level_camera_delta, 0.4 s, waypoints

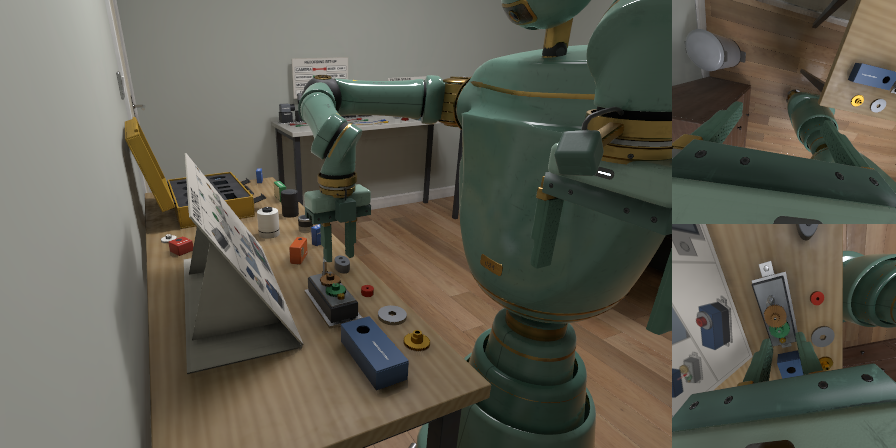R 0 353 714, 1 100 -1, 92 0 39, 33. L 235 201 339, 0 100 0, -39 0 92, 110. Base. Camera 476, -1 38 92, 100 1 0

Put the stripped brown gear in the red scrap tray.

R482543515501500500500 L500500500500500500500 B500500500
